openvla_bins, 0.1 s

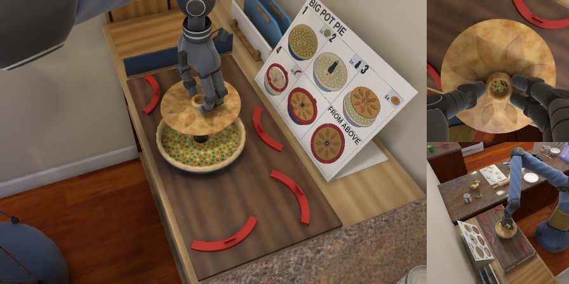R -33 -112 926, 0 62 78, 64 60 -48, 37, tips 0 -29 176, 15 30 178, -15 30 178. Base. Camera 819, 0 -63 -78

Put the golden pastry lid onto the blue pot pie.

127 139 131 128 128 128 37 128 128 128 128 128 128 128 128 128 128 128 128
